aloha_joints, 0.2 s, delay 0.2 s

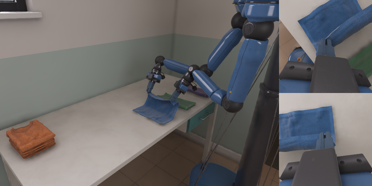R joints -3 20 85 27 -89 -59, 603 -87 928, 22 47 -86, 91 -42 0, 4. L joints -47 0 111 -29 -97 59, 425 -2 928, 49 17 -85, 33 -95 0, 3. Torso joints 737. Base. Camera 301 1201 1484, 25 -88 -40, -96 -28 2
[-0.826, 0.001, 1.940, -0.500, -1.687, 1.033, 0.03, -0.052, 0.348, 1.485, 0.474, -1.560, -1.024, 0.04, 0.737, 0.000, 0.000, 0.000]

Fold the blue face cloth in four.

[-0.798, -0.004, 1.944, -0.479, -1.680, 1.013, 0.00, -0.068, 0.361, 1.460, 0.464, -1.547, -1.016, 0.00, 0.737, 0.000, 0.000, 0.000]
